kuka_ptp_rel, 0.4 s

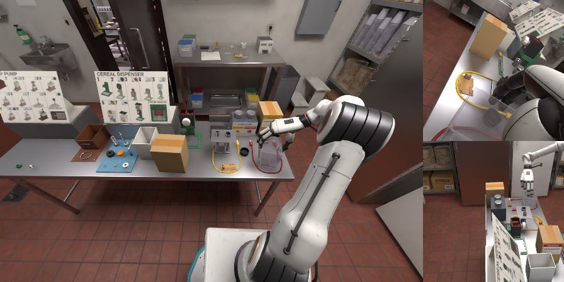R joints 31 37 84 9 102 -154, 579 -148 146, -5 16 -99, 19 97 15, 96, tips 21 7 177, 34 124 178, 9 124 178, -14 58 82, -30 58 74. Torso joints 471. Base. Camera 22 158 778, 68 2 -73, 3 -100 0

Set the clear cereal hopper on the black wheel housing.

PTP_REL {A1 -0.51, A2 -3.03, A3 -2.03, A4 -2.82, A5 4.04, A6 2.86}
GRIP(81.1)
SET_ring({ring_x -0.2, ring_y 1.1, ring_z -1.1})
SET_little({little_x -0.2, little_y 0.4, little_z -1.1})
